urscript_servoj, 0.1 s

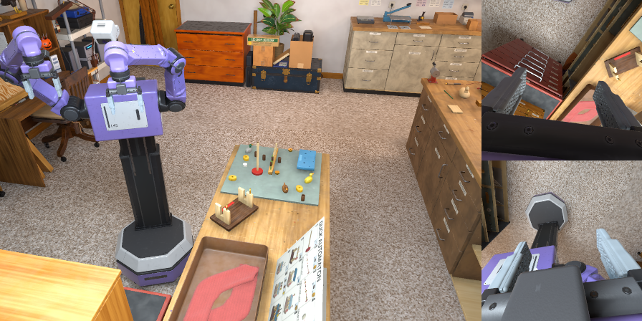R joints 170 42 57 89 38 -163 117, 349 -244 570, 0 0 -100, 0 -100 0, 94. L joints 152 7 52 59 23 -135 89, 476 70 533, 0 0 -100, 0 100 0, 94. Torso joints 801. Base. Camera 1775 272 1130, -82 15 -56, 18 98 -1
servoj([2.9599, 0.7413, 0.9884, 1.5480, 0.6601, -2.8497, 2.0336]) # right
rq_move(0) # right
servoj([2.6508, 0.1225, 0.9068, 1.0248, 0.4040, -2.3539, 1.5583]) # left
rq_move(0) # left
set_torso([0.801])
set_base([0.000, 0.000, 0.0000])

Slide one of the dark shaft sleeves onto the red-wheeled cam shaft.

servoj([2.9547, 0.7390, 0.9920, 1.5455, 0.6561, -2.8475, 2.0323]) # right
servoj([2.6497, 0.1228, 0.9065, 1.0236, 0.4035, -2.3541, 1.5574]) # left
set_base([0.032, 0.002, 0.1263])
